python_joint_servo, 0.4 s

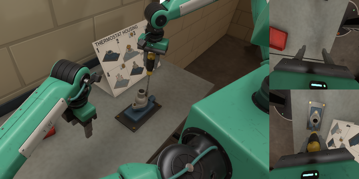R joints 134 16 -118 106 127 -71 129, 489 -20 270, 2 -4 -100, 83 55 -1, 33. L joints 104 79 -86 136 -76 100 -18, 376 341 223, 1 0 -100, -97 -25 -1, 60. Torso joints 597. Base. Camera -11 444 738, 58 -46 -67, -57 -82 6
right.servo_j([2.333, 0.277, -2.064, 1.853, 2.217, -1.240, 2.256])
right.gripper.move(0.033)
left.servo_j([1.817, 1.377, -1.503, 2.368, -1.320, 1.743, -0.306])
left.gripper.move(0.060)
torso.move(0.597)
base.move(0.000, 0.000, 0.000)

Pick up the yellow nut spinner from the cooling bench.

right.servo_j([2.293, 0.306, -2.021, 1.857, 2.183, -1.258, 2.085])
right.gripper.move(0.000)
left.servo_j([1.817, 1.375, -1.503, 2.367, -1.320, 1.743, -0.305])
